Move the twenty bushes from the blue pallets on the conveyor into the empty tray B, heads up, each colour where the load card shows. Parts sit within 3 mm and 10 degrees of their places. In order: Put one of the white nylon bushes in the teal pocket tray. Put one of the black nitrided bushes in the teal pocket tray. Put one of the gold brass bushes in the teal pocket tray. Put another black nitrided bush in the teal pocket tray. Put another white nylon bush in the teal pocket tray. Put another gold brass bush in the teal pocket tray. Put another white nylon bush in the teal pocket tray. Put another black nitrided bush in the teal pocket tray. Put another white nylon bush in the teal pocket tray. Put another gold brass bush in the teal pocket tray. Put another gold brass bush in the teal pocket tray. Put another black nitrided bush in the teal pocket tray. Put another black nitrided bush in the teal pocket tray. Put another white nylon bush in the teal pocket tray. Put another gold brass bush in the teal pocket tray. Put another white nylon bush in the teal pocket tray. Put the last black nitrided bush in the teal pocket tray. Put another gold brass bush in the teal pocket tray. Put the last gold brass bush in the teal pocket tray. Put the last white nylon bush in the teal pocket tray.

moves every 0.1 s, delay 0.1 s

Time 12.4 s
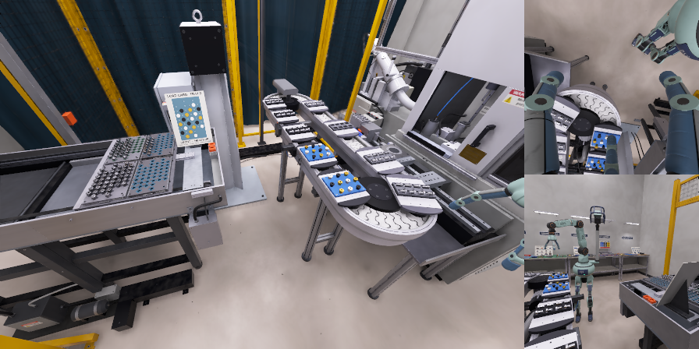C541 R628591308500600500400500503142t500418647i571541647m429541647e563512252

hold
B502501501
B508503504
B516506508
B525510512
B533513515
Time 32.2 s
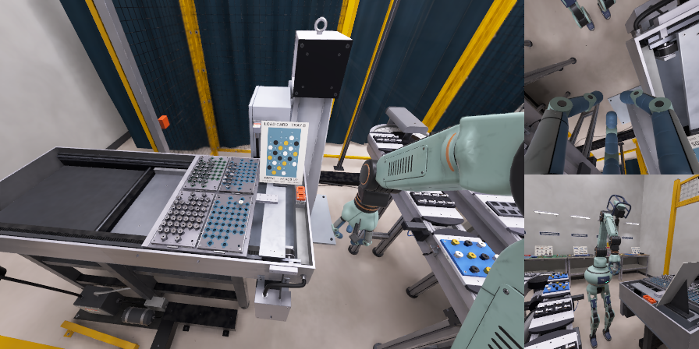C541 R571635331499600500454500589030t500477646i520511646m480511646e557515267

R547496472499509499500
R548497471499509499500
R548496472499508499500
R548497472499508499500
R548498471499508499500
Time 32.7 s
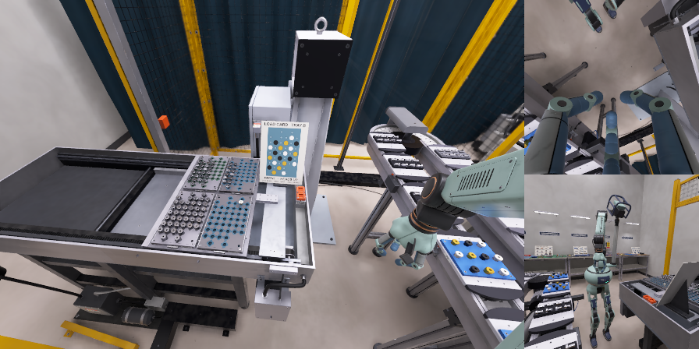C541 R597633314499600500468499595030t500477646i520511646m480511646e562513259

R547498471499508499500
R548498471499508499500
R548499471499507499500
R548500471500507499500
R548500470500507499500
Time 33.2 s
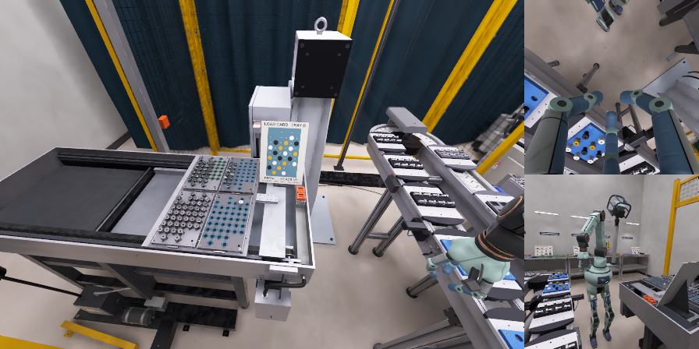C541 R622632298499600500483500598030t500477646i520511646m480511646e570513257

R548501470499506499500
R549503470499506499500
R548504471499506499500
R544505473499504499500
R540507474499503499500
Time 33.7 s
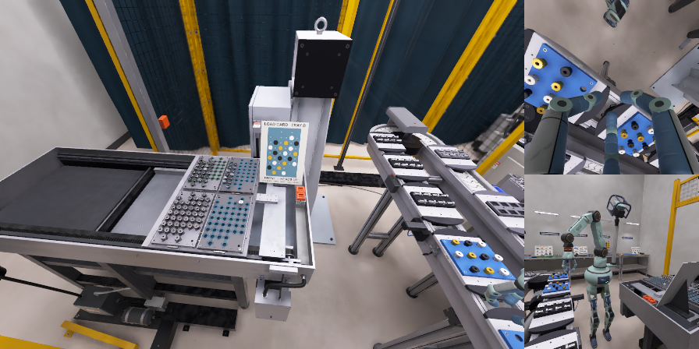C542 R647633281499600501495499600030t500477646i520511646m480511646e584517256

R533509479499503499500
R527510483500503499500
R517510490
R509510495
R503506498
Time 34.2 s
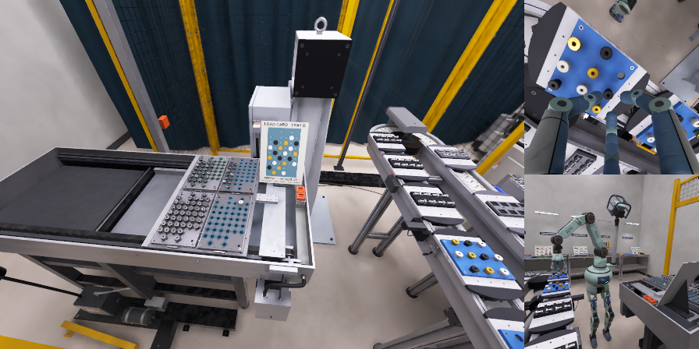C541 R664637271500600500500500600030t500477646i520511646m480511646e596523255

R501502499
hold
hold
R500508500
R500516500
R500516500
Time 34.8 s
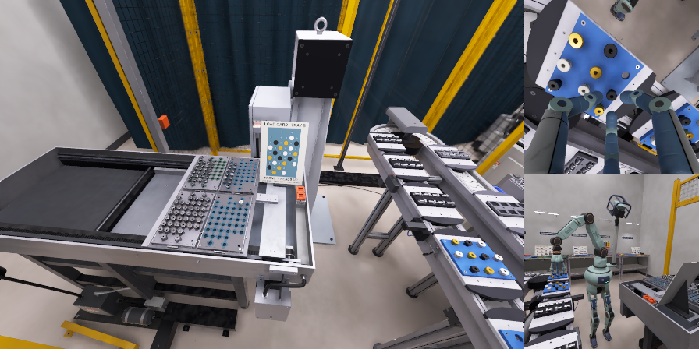C541 R665640270500600500500500600030t500477646i520511646m480511646e598524255

R500511500
R500506499
hold
hold
hold
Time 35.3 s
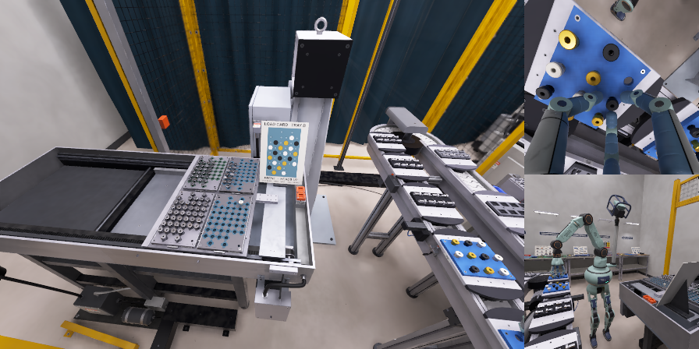C541 R665645270500600500500500600030t500477646i520511646m480511646e601526256

Rt500505500i497498500m503498500
hold
Rt500505500i497498500m503498500
Rt500505500i496498500m503498500
Rm503498500
Ri496498500m503498500
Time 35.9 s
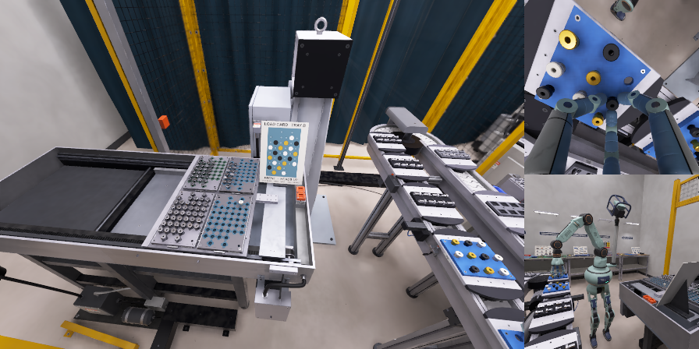C541 R665645270500600500500500600019t500484646i516509646m484509646e601525256

Rt500504498i495497498m505498498
Rt500512494i485492492m514492492
Rt500519490i478487485m522487485
Rt500516491i480488486m520488487
R500498500t500515492i481488487m519490488
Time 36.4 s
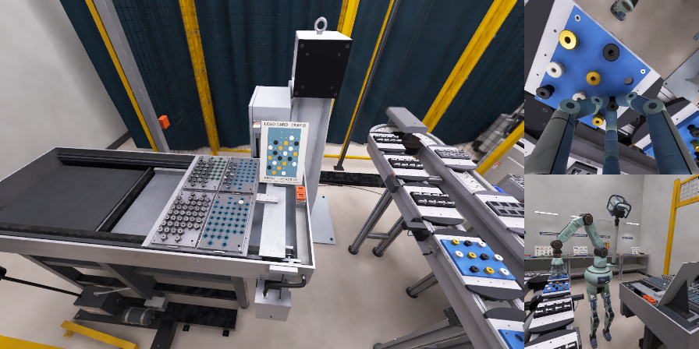C541 R665645270500600500500500600013t500487646i513508646m486507645e601525256

R500494501t500514493i482489489m518490489
R500489500i483489489
R500484500m518491489
R495481503
R486481510t500513493i484490490m517491490
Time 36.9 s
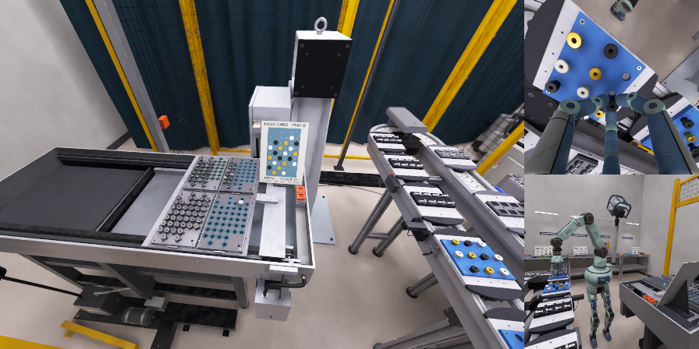C541 R664640270500600500500500600013t500487646i513508645m486507645e598524255

R476484517500498500500i485490490
R467488523500497501500t500512493m516492490
R460492527500496501500m516492491
R457494529500496500500
R455495529500495500500t500514492i483489489m517491489
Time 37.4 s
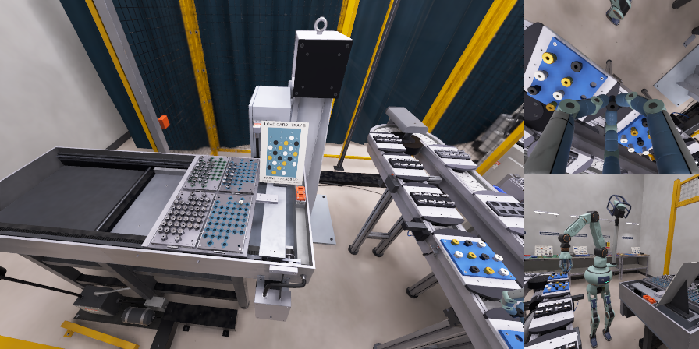C542 R648633281500600500495500600013t500487645i513508645m487507645e585518256

R455497529500495501500t500515492i482489488m519490488
R455498529500494501500i481488488
R454498530500494501500i481488487m520489488
R454499529501494501500
R453500529501494501500
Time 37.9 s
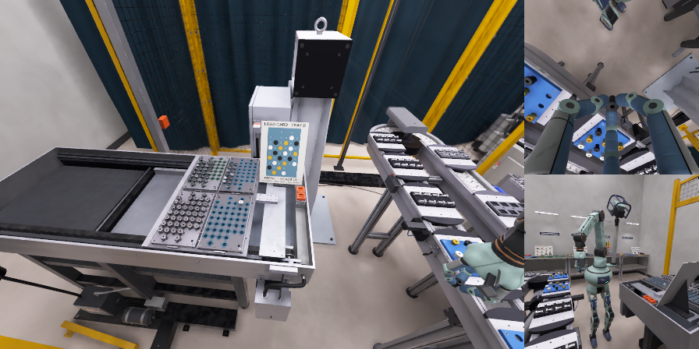C541 R623631297501600499485501599013t500487645i513507645m487507645e571514257

R453500529501493501500
R453501528500493501500
R454501527500493501500
R453502528501492501500
R453502528501492501500i482488488m519490488
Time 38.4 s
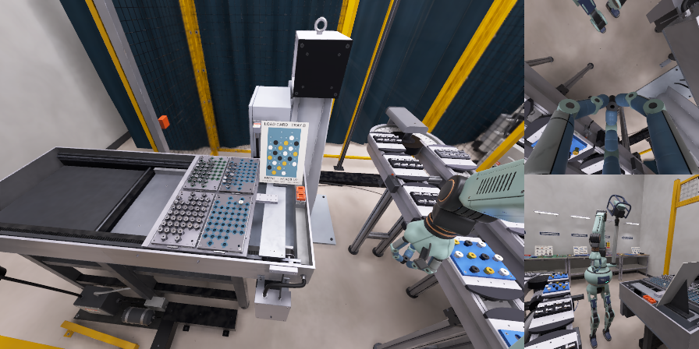C542 R598632313501600499472501596013t500487645i513507645m487507645e562512258

R452502527500493501500
R452502527500493501500
R452503527501492502500
R452503526501492502500
R453503526500492501500
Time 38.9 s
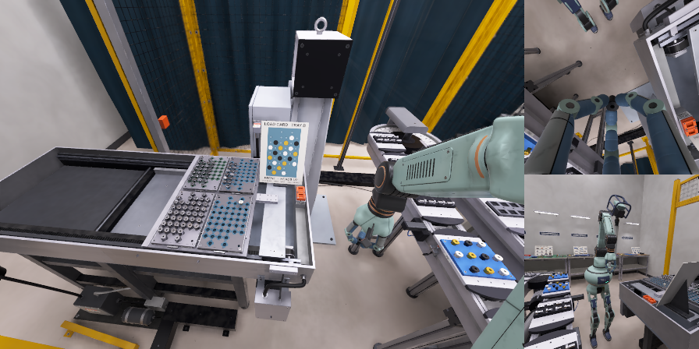C542 R572633327501600500458501591013t500487645i513507645m487507645e557514263

R452504526500492501500
R452504526501492501500
R451504525501492501500
R451504525500492501500
R451504525500493501500
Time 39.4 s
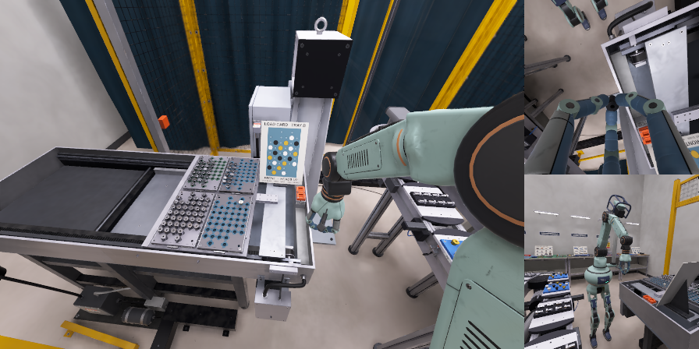C541 R546634341501600500445501584013t500487645i513507645m487507645e551517273

R451505525501493501500
R451505524501492501500
R451504523500493501500
R451504523500493501500
R450505523501493501500
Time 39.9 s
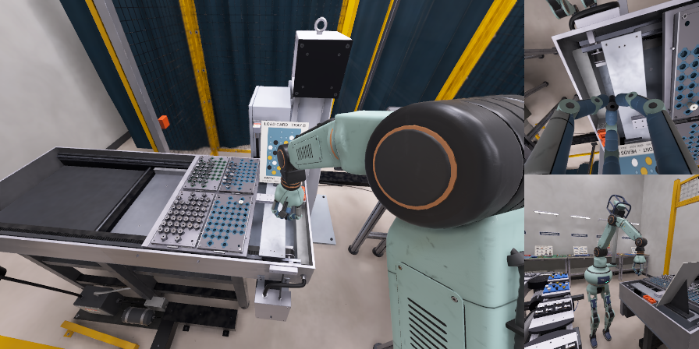C541 R519637354501600499434501576013t500487645i513507645m487507645e541525284

R450506522501493501500
R450506522500494501500
R450505522500494501500
R450506521501494501500
R450506520501495500500
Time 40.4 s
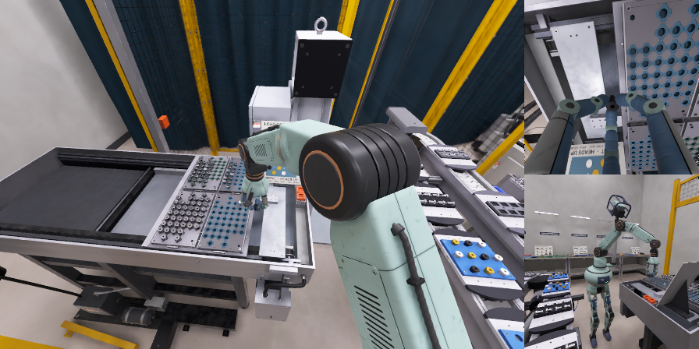C542 R490640367500600499425501566013t500487645i513507645m487507645e524540297

R450507520501495500500
R453507519501495501500
R456508517500496501500
R461508515500497501500
R469509512501498501500
